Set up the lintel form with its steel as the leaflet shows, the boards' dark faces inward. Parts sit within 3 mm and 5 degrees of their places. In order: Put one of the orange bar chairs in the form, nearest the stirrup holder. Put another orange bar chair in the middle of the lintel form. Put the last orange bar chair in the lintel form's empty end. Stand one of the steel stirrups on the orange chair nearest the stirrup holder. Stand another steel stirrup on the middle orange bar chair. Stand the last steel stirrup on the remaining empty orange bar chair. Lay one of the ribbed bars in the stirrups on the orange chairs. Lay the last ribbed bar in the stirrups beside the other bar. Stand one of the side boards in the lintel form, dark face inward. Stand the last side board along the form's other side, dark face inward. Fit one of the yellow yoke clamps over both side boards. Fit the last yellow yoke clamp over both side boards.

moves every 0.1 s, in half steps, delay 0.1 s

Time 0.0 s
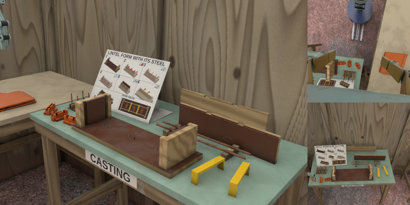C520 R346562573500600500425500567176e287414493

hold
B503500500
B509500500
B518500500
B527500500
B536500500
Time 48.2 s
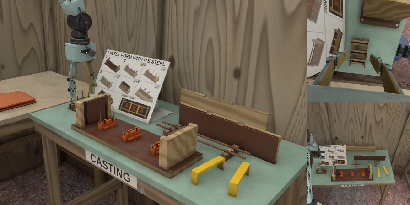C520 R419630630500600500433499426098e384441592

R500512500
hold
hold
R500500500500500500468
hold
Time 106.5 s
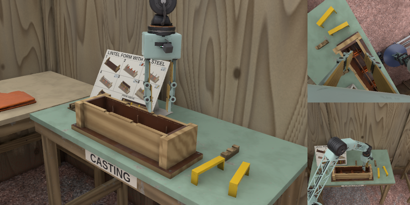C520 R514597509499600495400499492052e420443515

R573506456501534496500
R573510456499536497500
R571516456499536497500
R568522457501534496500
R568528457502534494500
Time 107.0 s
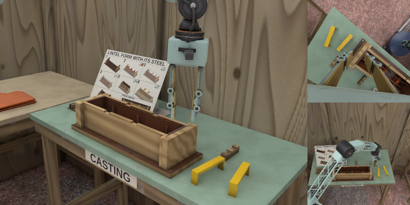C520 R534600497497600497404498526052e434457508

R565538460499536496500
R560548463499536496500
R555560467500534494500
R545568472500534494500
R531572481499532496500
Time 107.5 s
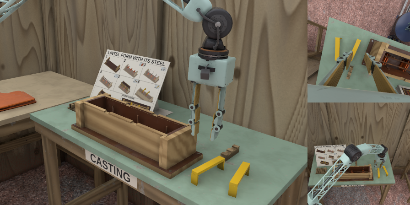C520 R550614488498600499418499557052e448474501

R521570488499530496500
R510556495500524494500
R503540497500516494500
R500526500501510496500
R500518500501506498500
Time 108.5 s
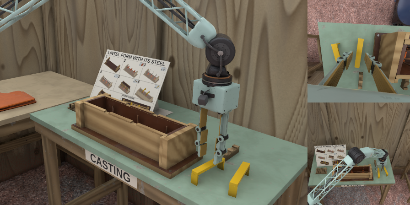C520 R553629486500600500432500573052e453482499

R500540500
R500540500
R500534500
R500526500
R500510500
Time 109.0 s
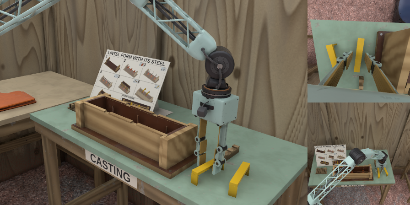C520 R553639486499600500433500574052e457488499

hold
hold
R500500500500500500464
hold
hold
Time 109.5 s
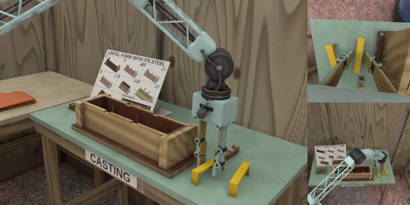C520 R553639486500600500433500574041e457488499

hold
hold
hold
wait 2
R499480502
R497454501
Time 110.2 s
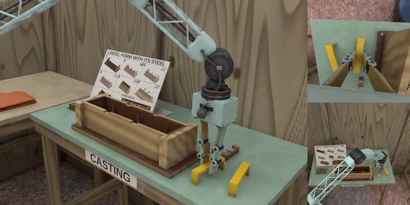C520 R553639486500600500433500574024e456487499

R494422504500498500500
R491404510500496500500
R479396519
R469396526499498502500
R457406536499496502500
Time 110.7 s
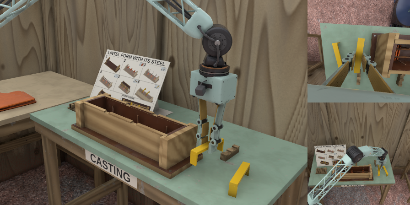C520 R549616489501600500431501573024e445470502

R445418547
R434434556501496503500
R425448562501496504500
R422464567
R418474572501498504500
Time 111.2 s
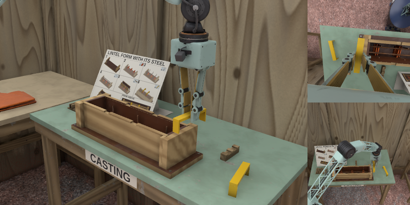C520 R534599502502600499429502570024e431454510

R416484572501496504500
R416490572503496505500
R416498572503496505500
R417506570
R428520561501498504500
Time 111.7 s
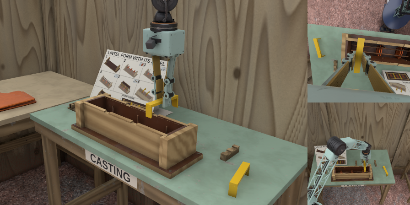C520 R509595523502600499427502568024e413438522

R445532545501496504500
R468536528
R488530511
R497520501
R500510500
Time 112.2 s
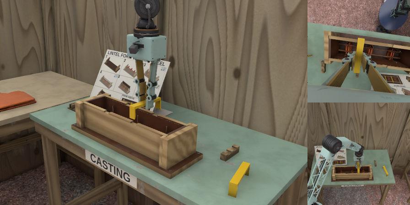C520 R499604532500600499426501567024e413438526

R500502500
hold
hold
hold
R498504499
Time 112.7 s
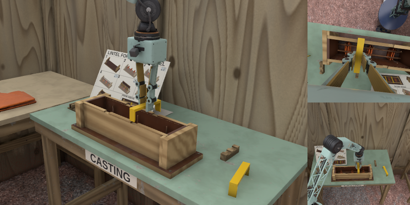C520 R499605532500600499426500567024e414438526

R498510499
R500516500
R500518500
R500524500
R500530500
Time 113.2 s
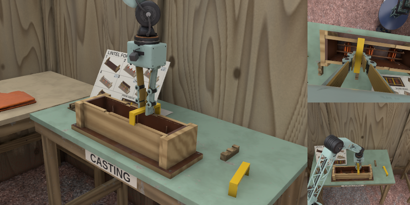C520 R498610532500600499426500567024e417441526

R500530500
R500526500
R500518500
R500512500
R500508500
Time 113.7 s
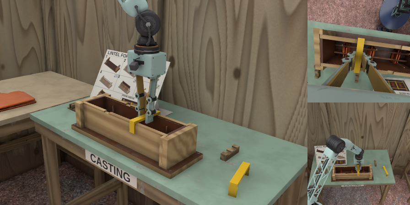C520 R499616532500600499426500567024e420443526

R500506500
hold
hold
R500502500502500501518
hold
hold
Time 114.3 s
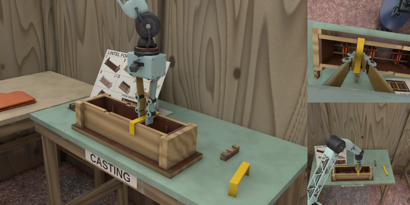C520 R499618532499600500425500567024e421444526

hold
hold
hold
hold
hold
R500480500
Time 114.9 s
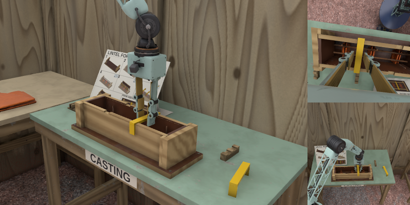C520 R499618532500600500426500567042e421444526

R500460500
R506444496500498500500
R517446487500496500510
R541454469500496500500
R561468454500496500500
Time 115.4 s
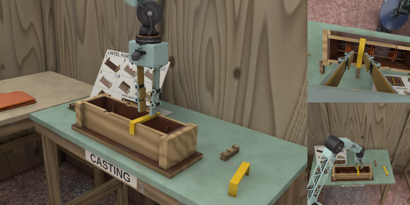C520 R503604528500600500424500565052e416440523

R577486445499496502500
R580496440500494500500
R583506437
R583512437499496497500
R585516437499494497500
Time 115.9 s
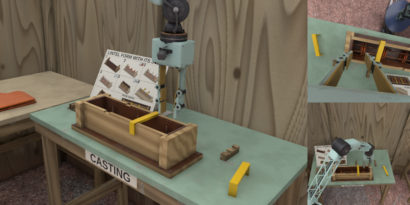C520 R525603512499600501421498562052e429451515

R583518437499494497500
R583520437497494497500
R583524438497494495500
R582526440497494495500
R581528438497494495500
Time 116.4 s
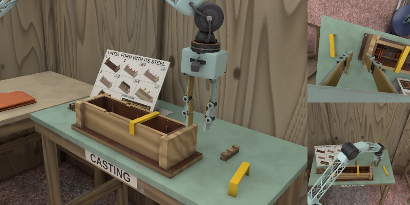C520 R547608496498600500418498557052e445469505

R583532438499494496500
R580536440499496496500
R580542442497496495500
R574546446497494495500
R563554455497494495500
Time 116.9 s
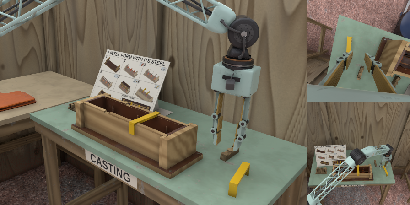C520 R569617480498600500415498552052e460495496

R547554465
R530546478499498496500
R516536488499498496500
R508522496
R502512501
